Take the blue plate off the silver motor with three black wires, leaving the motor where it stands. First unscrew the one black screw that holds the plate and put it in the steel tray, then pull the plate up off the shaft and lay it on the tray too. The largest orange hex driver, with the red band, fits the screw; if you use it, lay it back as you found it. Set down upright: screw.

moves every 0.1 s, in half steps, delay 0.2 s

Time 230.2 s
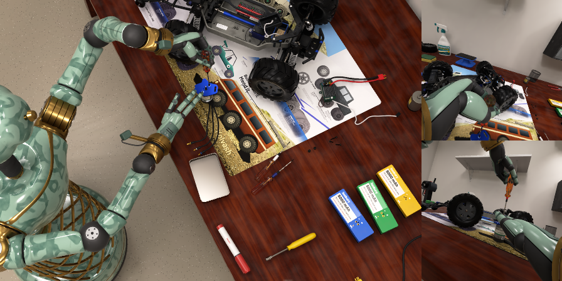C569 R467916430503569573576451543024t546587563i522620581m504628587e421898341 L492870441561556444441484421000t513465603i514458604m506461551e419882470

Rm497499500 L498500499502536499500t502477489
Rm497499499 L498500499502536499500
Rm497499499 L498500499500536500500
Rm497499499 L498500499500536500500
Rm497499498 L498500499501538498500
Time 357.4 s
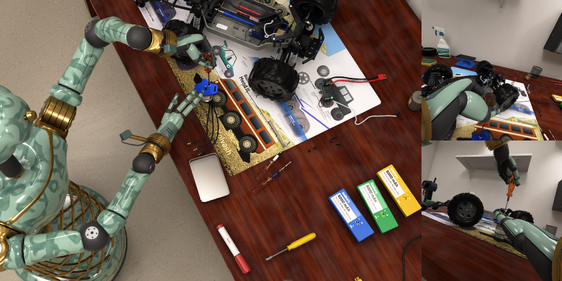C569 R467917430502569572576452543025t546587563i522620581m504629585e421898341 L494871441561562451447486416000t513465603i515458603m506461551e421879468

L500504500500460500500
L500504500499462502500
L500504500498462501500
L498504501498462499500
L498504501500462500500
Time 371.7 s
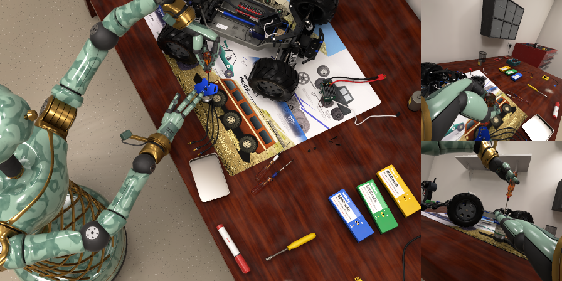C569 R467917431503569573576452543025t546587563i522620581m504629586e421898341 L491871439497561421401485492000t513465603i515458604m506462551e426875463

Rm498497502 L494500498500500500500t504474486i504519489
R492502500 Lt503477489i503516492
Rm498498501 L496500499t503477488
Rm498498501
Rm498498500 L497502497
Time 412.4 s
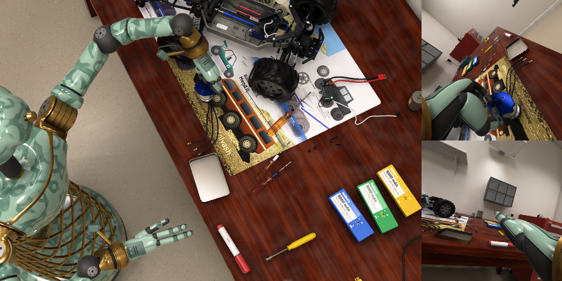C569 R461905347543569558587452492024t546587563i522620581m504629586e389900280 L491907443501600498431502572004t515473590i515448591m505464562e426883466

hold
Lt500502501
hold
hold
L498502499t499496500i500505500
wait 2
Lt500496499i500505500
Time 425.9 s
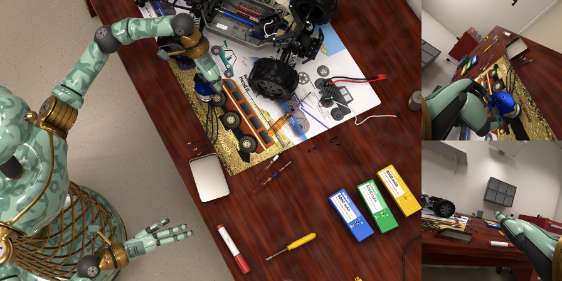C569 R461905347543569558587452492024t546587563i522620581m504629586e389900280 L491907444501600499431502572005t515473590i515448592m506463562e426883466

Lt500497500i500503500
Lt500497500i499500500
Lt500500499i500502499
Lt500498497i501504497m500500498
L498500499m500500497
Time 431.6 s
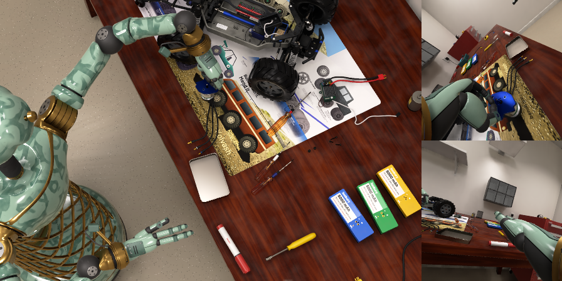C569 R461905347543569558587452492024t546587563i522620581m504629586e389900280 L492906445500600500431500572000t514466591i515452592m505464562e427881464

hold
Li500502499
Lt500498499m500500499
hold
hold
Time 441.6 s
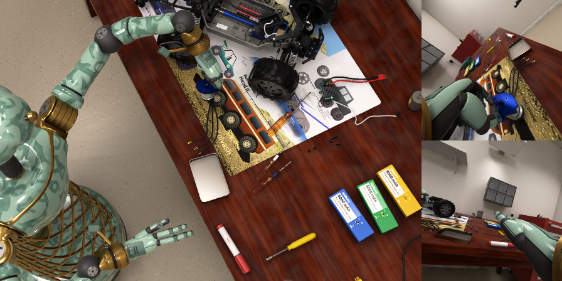C569 R461905347543569558587452492024t546587563i522620581m504629586e389900280 L493905445504600497431505572000t515469590i516456591m506464558e426882466

L496498499i500501500
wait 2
Lt500499500i500501500
hold
Lt500501500i500498500m500500501
Lt500504500i499494500m500500502
Lt500506501i499492500
Lm500500502
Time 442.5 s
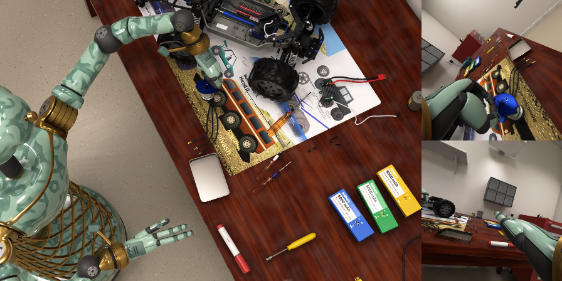C569 R461905347543569558587452492024t546587563i522620581m504629586e389900280 L493905445504600497431505572000t515468590i516456591m506464558e426882465

Lm500500502
hold
Li500499500m500500502
L496500499502500501500
L496502499503500503500
L499504498505500505500
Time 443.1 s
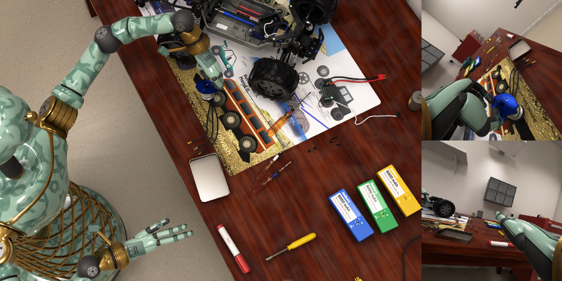C569 R461905347543569558587452492024t546587563i522620581m504629586e389900280 L493905445504600497431505572005t515474591i515448591m506464561e426882465

L498506499
L496506499
hold
hold
hold
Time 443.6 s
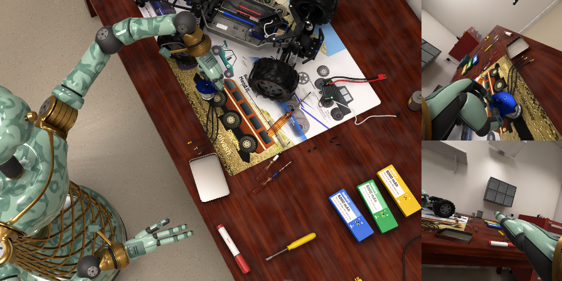C569 R461905347543569558587452492024t546587563i522620581m504629586e389900280 L493906445501600499431501572005t515474591i515448591m506464562e427882465

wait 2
Lt500495500i501505500
hold
Lt500495500
Lt500497500i500505500
Lt499500500i500504500
Lt500503500i500502500
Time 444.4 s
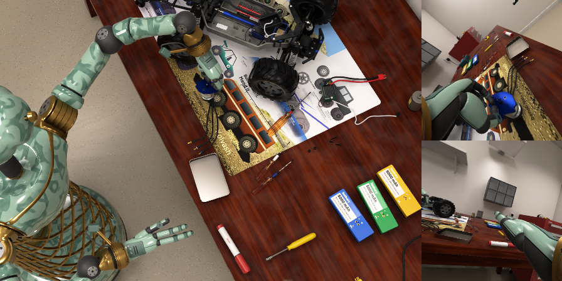C569 R461905347543569558587452492024t546587563i522620581m504629586e389900280 L493906445501600499431501572000t515469591i516453591m506464562e427882465

Lt500499499i500501499
Lt501496498i501502498m500500498
Lm500500497
Li501503498
Lm500500497
Lm500500497
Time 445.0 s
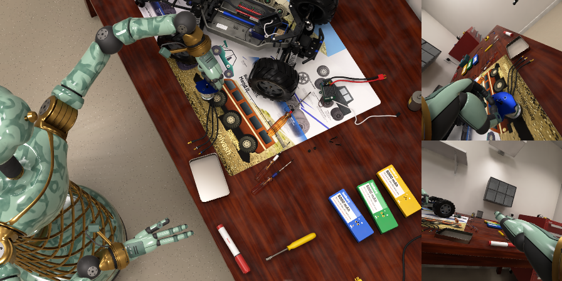C569 R461905347543569558587452492024t546587563i522620581m504629586e389900280 L493906445501600499431502572000t515468590i516454591m506464560e427882465

hold
Lm500500497
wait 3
Lm500499499
hold
hold
L496500499502496501500
L496500499502484501500
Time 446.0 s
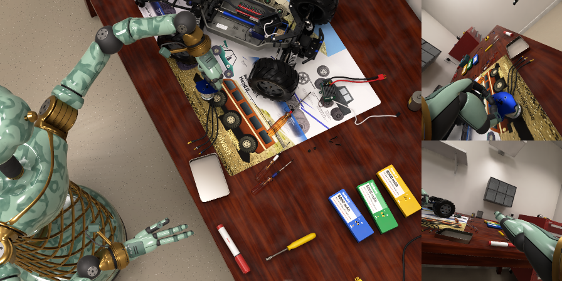C569 R461905347543569558587452492024t546587563i522620581m504629586e389900280 L493906445501600499431501572000t515468590i516454591m506463554e427882465

L496498499500474500500
L496498499498470499500
L498500499498470499500
L498500499500470500500
L496500499500470500500
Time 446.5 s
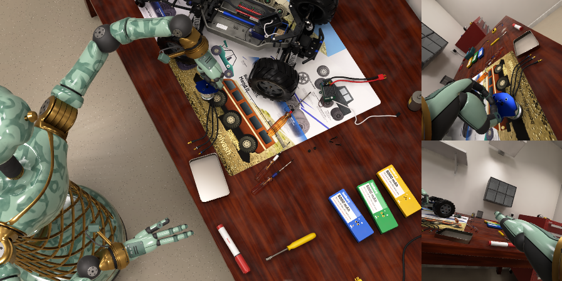C569 R461905347543569558587452492024t546587563i522620581m504629586e389900280 L493906445501600499419501559000t515468590i516455591m506463554e425883467

L497500497500470500500
L499500498500472500500
L498500499500472500500
L496500499500470500500
L496500499500470500500
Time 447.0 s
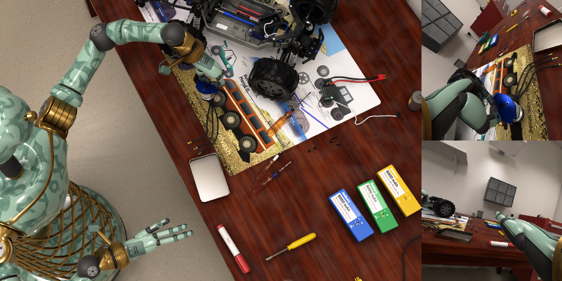C569 R461905347543569558587452492024t546587563i522620581m504629586e389900280 L493906445501600499406501534000t514468590i516455591m506463554e423884468

L496500499500470500500
L497498497500470500500
L499498498500470500500
L498500499498470499500
L496500499498470499500
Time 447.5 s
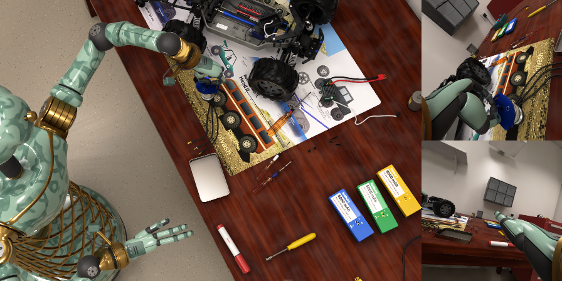C569 R461905347543569558587452492024t546587563i522620581m504629586e389900280 L492906445501600500400501505000t514468590i517455591m506463554e423884468

L496500499500472500500
L498500499500474500500
L499500498500486500500i500502499
Li499501500m500500501
Lm500500502
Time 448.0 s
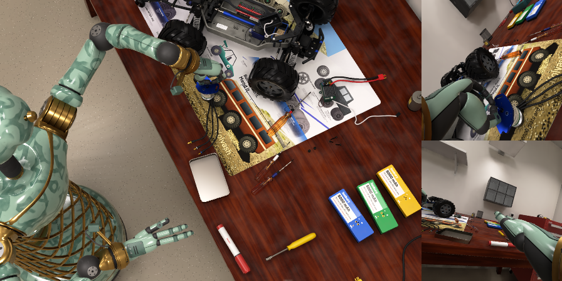C569 R461905347543569558587452492024t546587563i522620581m504629586e389900280 L492906445501600499403501477000t514469590i517455591m506463554e424881467

hold
L498500499500492500500
L498500499500468500500
L497500497500448500500t502496498i501502499
L497500497500442500500m500500499
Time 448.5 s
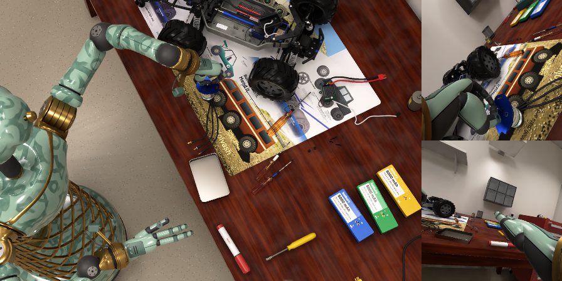C569 R461905347543569558587452492024t546587563i522620581m504629586e389900280 L492906445501600499404500473000t514468590i516455591m506463556e424881467

L498500499500440500500
L498500499500440500500
L496500499500440500500t501497499i500502500
L496500499498440499500t500499499i499501500
L498500499498440499500t500500501i500501500m500500501
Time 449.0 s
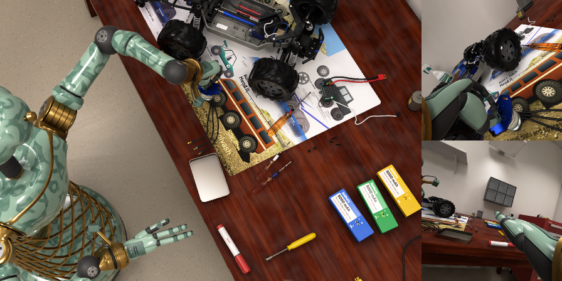C569 R461905347543569558587452492024t546587563i522620581m504629586e389900280 L492906445501600500431500427000t515467590i517455591m506463555e429873459

L498498499500442500500t500499500i500502499
L496498499500518500500
hold
L494500500501516498500
L498500499
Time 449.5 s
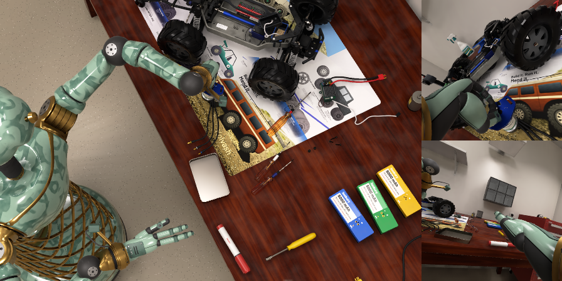C569 R461905347543569558587452492024t546587563i522620581m504629586e389900280 L493906444500600499459499409000t515466590i516456591m506463556e433869452

hold
L497500497i500501500
Lt500501500i500499500m500500502
Lt500504501i499495501m500501504
Lt500505501i499493501m499499504
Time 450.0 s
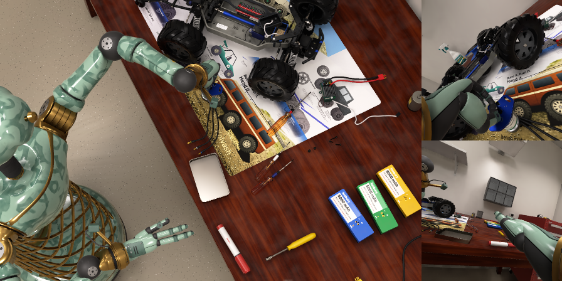C569 R461905347543569558587452492024t546587563i522620581m504629586e389900280 L492906445501600499453500412000t515466590i516456591m506463556e432869454

Lt500505501
Lm500500502
Lt501503501m500500501
Li500499500m500500501
Lm500500501
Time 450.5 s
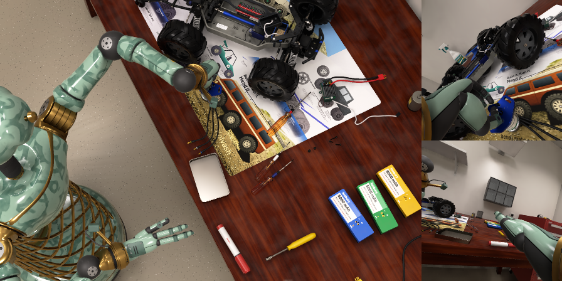C569 R461905347543569558587452492024t546587563i522620581m504629586e389900280 L492906445501600499453500412003t514471590i515450592m505463561e432869454

hold
hold
L498498499m500501501
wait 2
L498498499500504500500
L498500499500526500500
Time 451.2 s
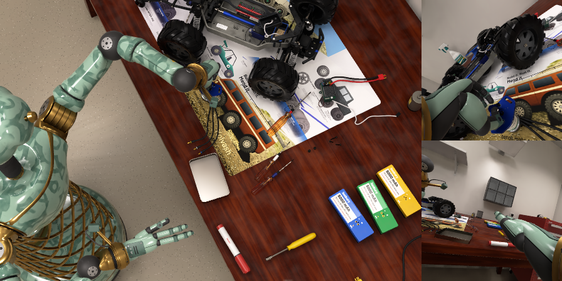C569 R461905347543569558587452492024t546587563i522620581m504629586e389900280 L492906445501600499453500412004t515472591i515449592m505464563e432869454

L499500498501548498500
L497498497501558498500
L496500499502560501500t500499500
L498500499502560501500t500499499
L498498499500560500500
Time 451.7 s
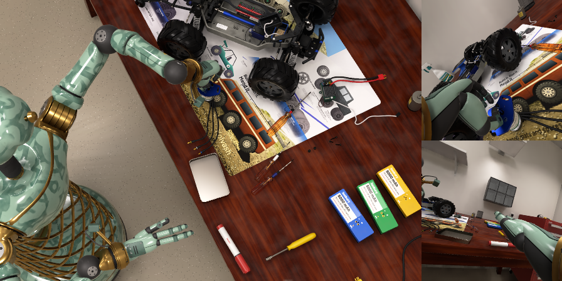C569 R461905347543569558587452492024t546587563i522620581m504629586e389900280 L492906445501600499424500435004t515473591i515449592m505464563e428872460

L499498498501560498500
L497500497501560498500
L496500499502554501500
L498498499502534501500
hold
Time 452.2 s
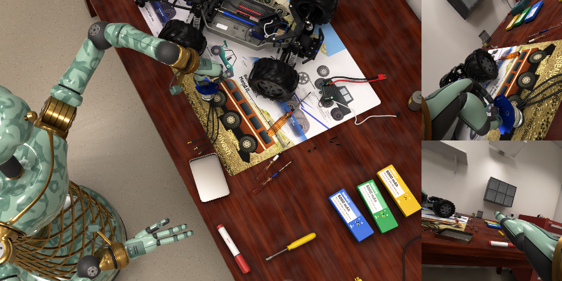C569 R461905347543569558587452492024t546587563i522620581m504629586e389900280 L492906445501600499401501487003t515472590i515449592m505464563e423880467

hold
hold
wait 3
Lt500496500i500505500
hold
Li501505500
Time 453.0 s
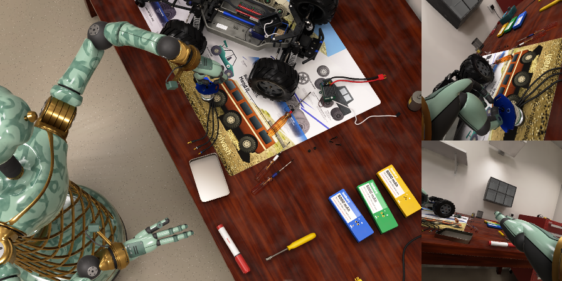C569 R461905347543569558587452492024t546587563i522620581m504629586e389900280 L493906445501600499400501497003t515472590i515449592m505464563e422881468

Lt500502500i501505499
Lt500500499i500501499
Lt500497498i500503498m500500498
Lm500500497
hold
Lm500500497
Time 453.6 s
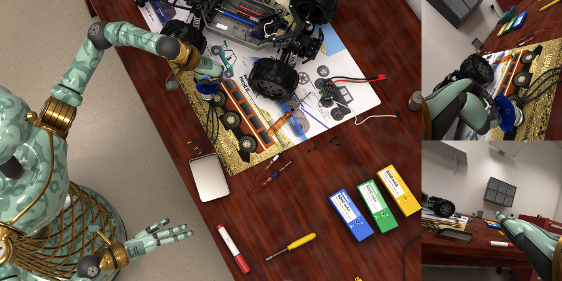C569 R461905347543569558587452492024t546587563i522620581m504629586e389900280 L493906445501600499400500496000t515469590i516456591m505464562e422881468

Lm500500497
hold
Lm500500497
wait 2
Lm500499498
hold
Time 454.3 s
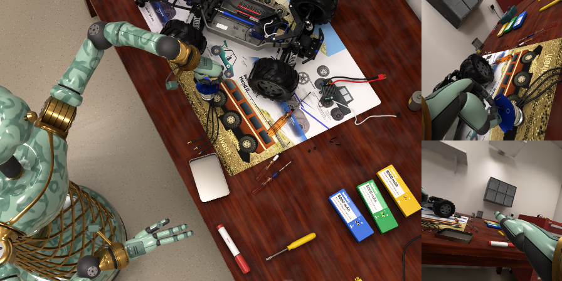C569 R461905347543569558587452492024t546587563i522620581m504629586e389900280 L493906445501600499400501496000t515469590i516455591m505464556e422881468

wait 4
L498500499500496500500
L498500499500486500500
L496500499500480500500
L496500499500480500500
L498500499500480500500
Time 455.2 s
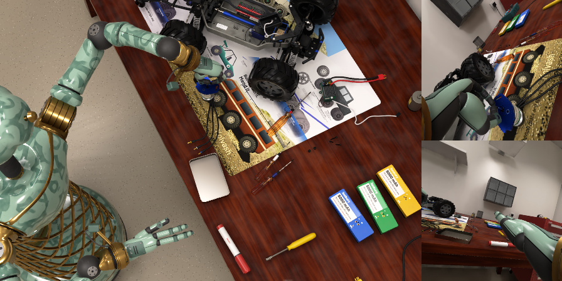C569 R461905347543569558587452492024t546587563i522620581m504629586e389900280 L493906445501600499400500491000t514469590i516455591m505463554e422881468

L499500498500480500500
L499500498500480500500
L496500499500480500500t501497499
L496500499500480500500t501498500i500501500m500500501
L498498499500480500500m500500502
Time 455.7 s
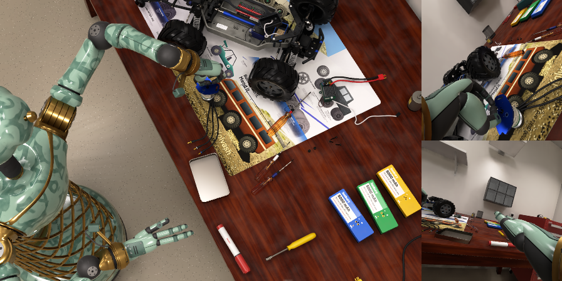C569 R461905347543569558587452492024t546587563i522620581m504629586e389900280 L493906445501600499404500472000t514469590i516455591m505463554e423878466

L498500499500480500500
L498500499501480498500i500502499m500500502
L496498499500478500500
L496500499500478500500
L498500499500480500500t501498499
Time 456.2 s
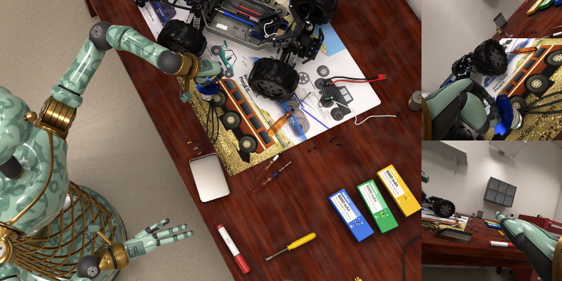C569 R461905347543569558587452492024t546587563i522620581m504629586e389900280 L493905445501600499411501454000t514468590i516455591m505463556e425875464

L496500499500480500500
L497500497500480500500
L498498499500480500500
L498498499500484500500
hold
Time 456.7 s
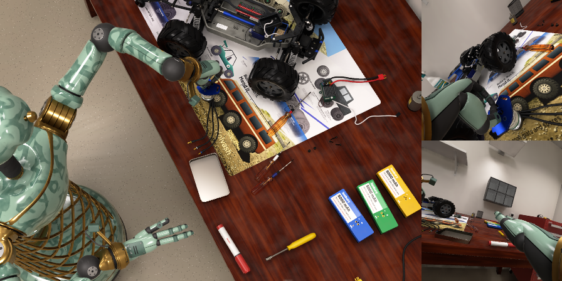C569 R461905347543569558587452492024t546587563i522620581m504629586e389900280 L492905445501600499422500437000t514468590i516456591m506463557e427872461

hold
hold
hold
hold
L498496499
hold
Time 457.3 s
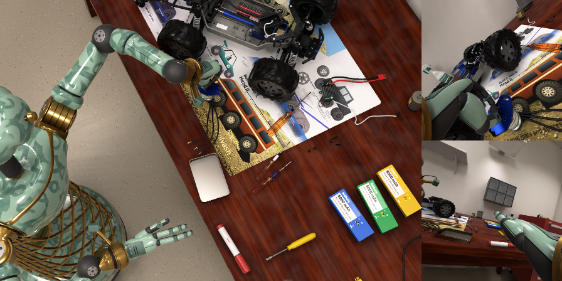C569 R461905347543569558587452492024t546587563i522620581m504629586e389900280 L492905445501600499427500432000t514468590i516456591m506463557e427871460

L496496499
Li500501500
hold
L499498498t500498500i500502500
Lt500498499i500502499
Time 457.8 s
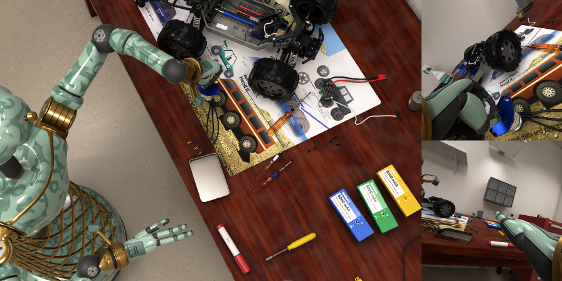C569 R461905347543569558587452492024t546587563i522620581m504629586e389900280 L492905445501600499427500432000t515467590i516457591m506463557e427871459

Lt501497499i501503499m500500499
Lt501497499
Lm500500498
hold
Lt501497499i500503498
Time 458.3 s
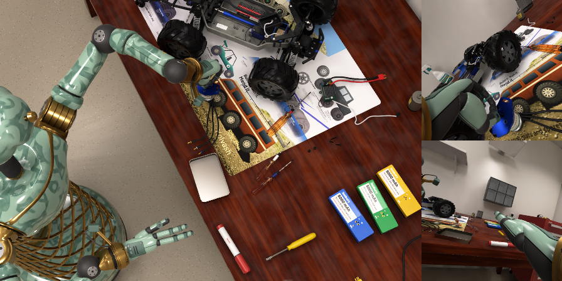C569 R461905347543569558587452492024t546587563i522620581m504629586e389900280 L492904445501600499427500432000t514466589i517457591m506463556e427870459

R498500506500498500500 L498496499t501496499i500504498m500500499
R500500516500496500500 L498490499m500500499
R500500529500494500500 L496488499500508500500t501496498
R501498542500490500500 L496490499500518500500m500499499
R503498557501486498500 L496494499501526498500t501497498i501502498m500500501
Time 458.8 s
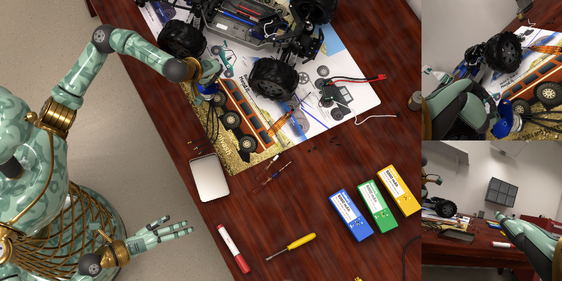C569 R461905350542569559588452494024t546587563i522620581m504629586e390900281 L493903445501600499426500432000t514466590i516457591m506463554e427870459

R504500568501484498500 L498496499501532498500t501502499i500497499m500502503
R504502574500482500500e551508539 L499498498500536500500t500506500i499492500m500501507
R505502576500482500500 L499500498500538500500t500507501i499491501m500499506
R507502579502482501500 L498500499502538501500i499493501m500500505
R506502581502482499500 L496498499502538501500m500500503
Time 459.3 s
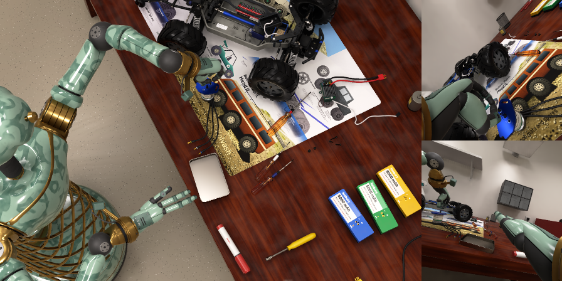C569 R462905368533570564588452507024t546587563i522620581m504629586e402900289 L493902444501600499410500456000t515469590i516453591m506464558e425873463

R505504578501480498500e541504555 L497498497500538500500e501522513
R505506578500480500500 L497498497501536498500
R505510578500482500500 L498500499501536498500
R505510578501482498500 L499500498500538500500
R505510576502482499500 L497500497500538500500
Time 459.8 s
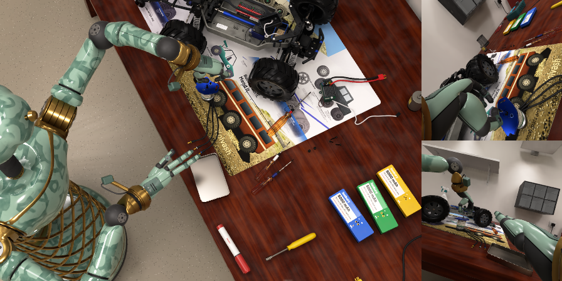C569 R464906391520570569585453523024t546587563i522620581m504629586e414900304 L493902444501600500400501491005t515473591i515448592m506463562e423879467

R505512572502482501500e523498567 L497500497500538500500
R503512569500484500500 L497498497500538500500
R504512566501486498500 L497498497500538500500
R504510559501486498500 L496500499500538500500
R502510552500486500500 L497500497502538499500
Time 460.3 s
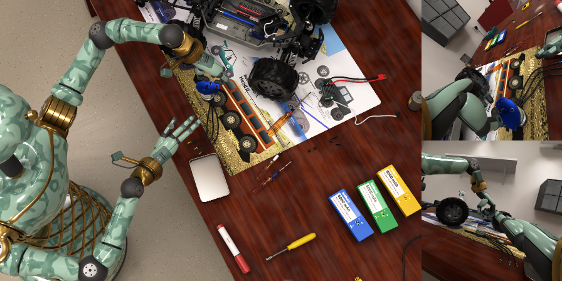C569 R466910413508570571580453537024t546587563i522620581m504629586e420898321 L493902444500600499404501528005t515473591i515448592m506463562e423880467

R502508544502492501500 L497500497502538499500
R500506535502498499500 L497500497500538500500
R498506529 L497502497500534500500
R495506524 L497504497500530500500
R495504517e497508526 L496504499500522500500
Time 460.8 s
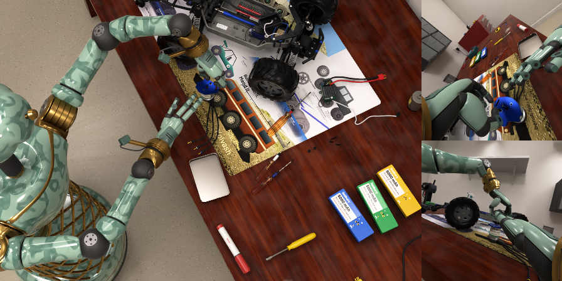C569 R467913426502569572576452544024t546587563i522620581m504629586e421893335 L493902444500600499420501561005t515473591i515448592m506463562e425879465

R494502513e498510522 L496504499501514498500
R494502507 L496504499
R493502502 L496504499
hold
R492500498
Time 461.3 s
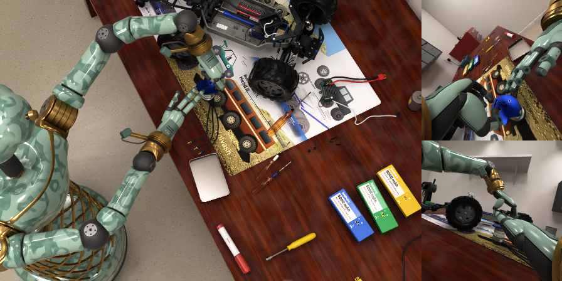C569 R468914431502569572576452543024t546587563i522620581m504629586e421894341 L493904444501600499430501572005t515473591i515448592m506463562e428879463

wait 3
R491508502503496497500e498524506
R491516502505494495500e498542506
R491514502505496495500
R489508501505498495500
R489504501503498497500
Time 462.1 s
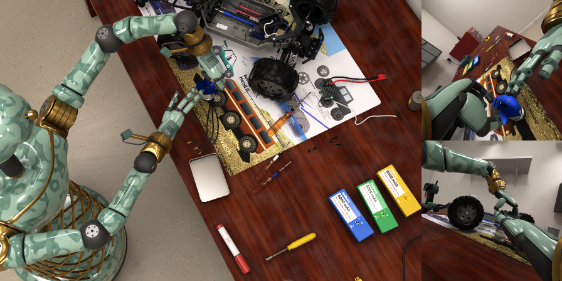C569 R468915431502567574574450544024t546587563i522620581m504629586e421898342 L493904444501600499430501572005t515473591i515448592m506463562e428879464

R490504497
R490504497
R492502498
hold
R492500498m500500501
